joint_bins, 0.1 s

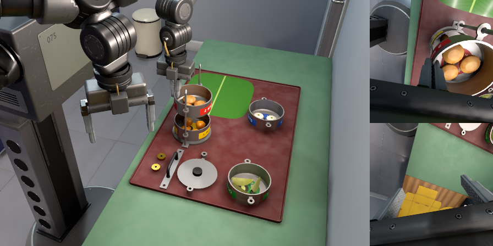R joints 147 30 -125 117 -66 41 -139, 441 -240 361, 0 0 -100, 76 65 0, 110. L joints 116 25 -116 139 -62 5 115, 368 181 161, -1 -1 -100, 100 10 -1, 3. Torso joints 740. Base. Camera 789 -718 867, -30 70 -64, 92 40 1

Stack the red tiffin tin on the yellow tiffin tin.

128 128 128 128 128 128 128 255 121 126 125 126 128 120 127 1 128 128 128 128
